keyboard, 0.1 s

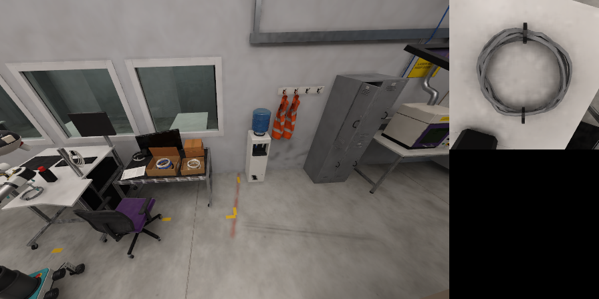R -1976 1132 992, 0 100 0, -100 0 10, 175, tips 0 -121 184, 105 60 184, -104 60 184. Base. Camera 2180, -1 57 82, 100 2 0

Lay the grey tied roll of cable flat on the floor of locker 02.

> f8 w1 thumb 0 3 2 index -2 -1 2 middle 2 -1 2
